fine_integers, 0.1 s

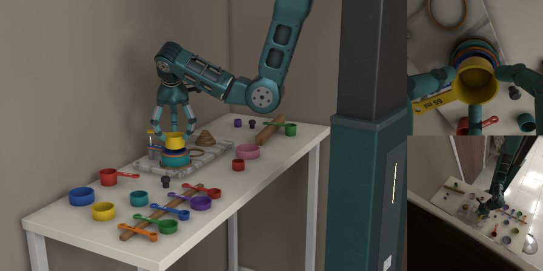R 432 85 113, 0 0 -100, -67 74 0, 53, tips 0 -35 152, 31 18 152, -31 18 152. Base. Camera -588 1151 590, 62 -72 -31, -77 -64 -3
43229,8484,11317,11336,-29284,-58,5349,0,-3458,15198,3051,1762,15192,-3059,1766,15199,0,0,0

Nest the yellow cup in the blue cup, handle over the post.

43331,8500,10810,11347,-29285,-65,3882,0,-2776,15031,2065,1227,14929,-2074,1232,14936,0,0,0
